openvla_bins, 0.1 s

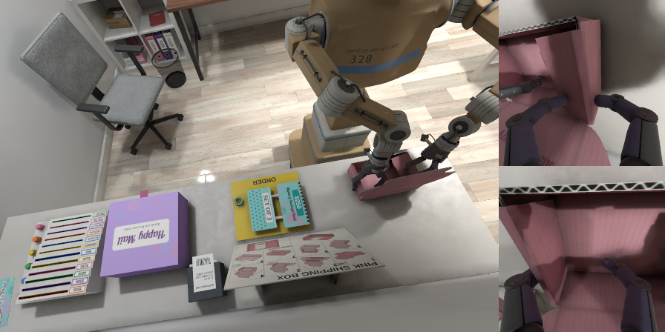R 464 82 959, 7 68 73, 99 -12 1, 71, tips 0 -49 146, 0 39 146. L 625 35 928, -23 69 68, 96 6 27, 39, tips 0 26 130, 0 -30 134. Base. Camera 1767, -12 -44 -89

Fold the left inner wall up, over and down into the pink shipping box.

128 128 128 128 128 128 148 128 128 128 128 128 128 129 130 131 130 135 121 75 128 126 128 128 129 127 128 128 128
